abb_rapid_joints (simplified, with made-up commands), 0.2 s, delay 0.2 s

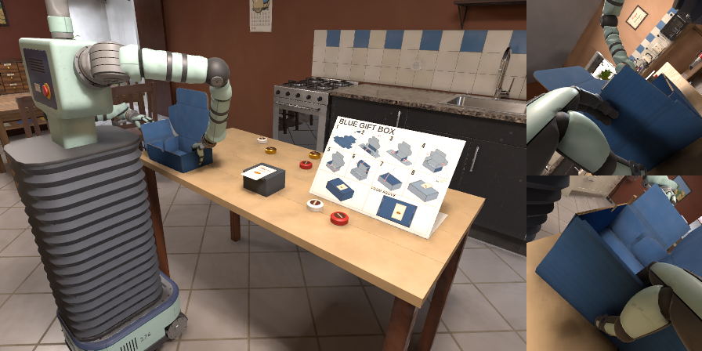R joints 80 48 -125 91 9 24 42, 390 -136 26, 0 14 -99, -2 99 14, 4, tips 14 28 104, 16 45 105, 4 46 105. L joints 0 38 -9 99 133 -76 -63, 358 192 103, 15 -62 -77, -18 75 -63, 61, tips 13 -2 105, 17 -76 105, 4 -76 105. Torso joints 328. Base. Camera -391 -1217 545, 68 61 -41, 67 -74 1
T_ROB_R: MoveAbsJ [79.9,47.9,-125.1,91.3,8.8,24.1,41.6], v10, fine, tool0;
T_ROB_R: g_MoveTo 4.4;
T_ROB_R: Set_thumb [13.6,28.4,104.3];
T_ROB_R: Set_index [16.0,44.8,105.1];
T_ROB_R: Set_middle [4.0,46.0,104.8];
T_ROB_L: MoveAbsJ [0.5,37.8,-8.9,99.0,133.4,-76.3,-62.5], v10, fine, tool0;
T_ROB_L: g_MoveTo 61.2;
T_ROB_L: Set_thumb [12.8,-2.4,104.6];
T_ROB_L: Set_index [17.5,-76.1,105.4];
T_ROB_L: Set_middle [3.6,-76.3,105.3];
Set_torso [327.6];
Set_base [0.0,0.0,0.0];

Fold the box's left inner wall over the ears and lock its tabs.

T_ROB_R: MoveAbsJ [79.4,47.7,-124.8,90.7,8.7,24.2,41.3], v20, fine, tool0;
T_ROB_R: g_MoveTo 0.0;
T_ROB_R: Set_thumb [16.8,45.9,98.1];
T_ROB_R: Set_index [17.0,34.8,101.1];
T_ROB_R: Set_middle [4.1,41.9,102.7];
T_ROB_L: MoveAbsJ [10.2,33.3,-17.5,95.8,130.2,-77.5,-59.8], v200, fine, tool0;
T_ROB_L: g_MoveTo 62.1;
T_ROB_L: Set_thumb [12.9,-1.4,104.6];
T_ROB_L: Set_index [17.6,-75.6,105.3];
T_ROB_L: Set_middle [3.6,-76.7,105.3];
Set_base [0.0,0.1,0.0];
